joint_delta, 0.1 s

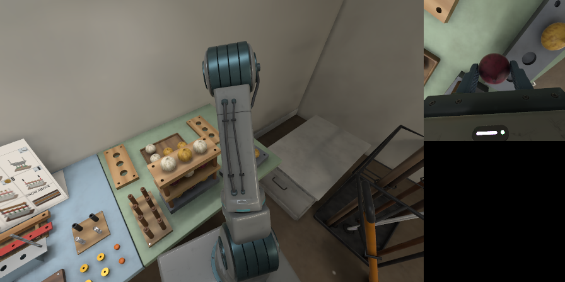R joints 11 35 -18 111 17 37 -7, 488 -201 118, 0 0 -100, -54 -84 0, 52. Torso joints 560. Base. Camera -4 117 771, 62 -28 -73, -41 -91 0

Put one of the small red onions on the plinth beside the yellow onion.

R566503511535505461433490
